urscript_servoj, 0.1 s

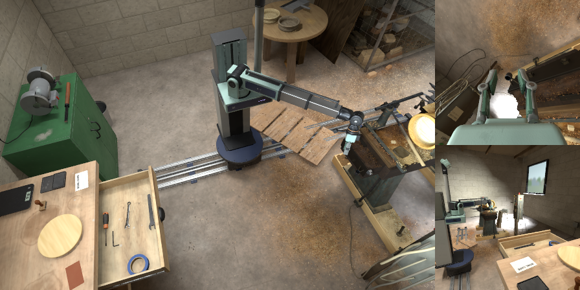R joints -43 88 158 158 -18 -83 -8, 675 496 79, 27 -16 -95, -75 58 -31, 42. Torso joints 556. Base. Camera 1434 -406 1499, -59 8 -80, 26 96 -9
servoj([-0.7565, 1.5313, 0.158, 0.158, -0.3075, -1.4417, -0.1412])
rq_move(145)
set_torso([0.556])
set_base([0.000, 0.000, 0.0000])

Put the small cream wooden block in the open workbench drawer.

servoj([-0.7958, 1.5435, 0.174, 0.174, -0.1709, -1.3898, -0.2101])
rq_move(153)
